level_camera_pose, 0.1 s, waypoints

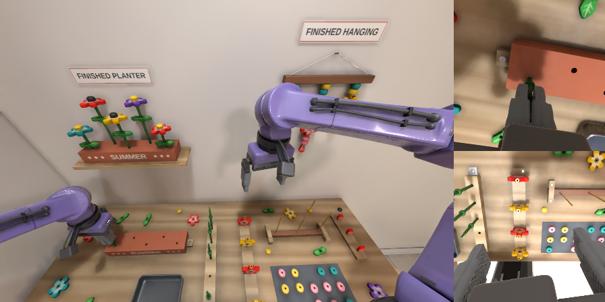R 100 318 279, 0 100 0, 97 0 23, 94. L -402 549 229, 0 100 0, 100 0 4, 6. Base. Camera 642, 0 60 80, 100 0 0
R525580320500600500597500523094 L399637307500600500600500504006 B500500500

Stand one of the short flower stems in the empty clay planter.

R525579320 L399640307500600500600500504000
